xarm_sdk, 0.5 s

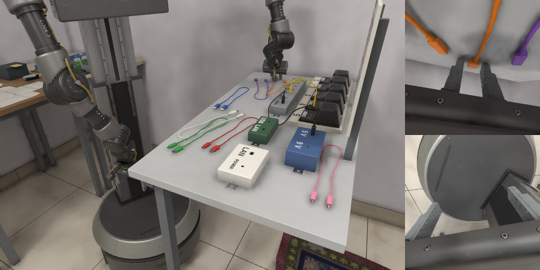R 130 -70 506, -20 6 -98, -76 -64 11, 110. L 113 750 816, -40 59 -70, -83 -56 0, 28. Base. Camera 1084 -253 1239, -76 43 -48, 51 86 -4
right.set_servo_cartesian([130.1, -70.5, 505.8, 173.5, 10.1, -51.0])
right.set_gripper_position(850)
left.set_servo_cartesian([112.9, 749.6, 815.6, 179.9, 45.2, -56.0])
left.set_gripper_position(215)
base.move(0.0, 0.0, 0.0)

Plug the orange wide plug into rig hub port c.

right.set_servo_cartesian([130.1, -70.7, 505.8, 173.5, 10.1, -51.0])
left.set_servo_cartesian([113.0, 749.5, 815.6, 180.0, 45.1, -56.0])
left.set_gripper_position(0)
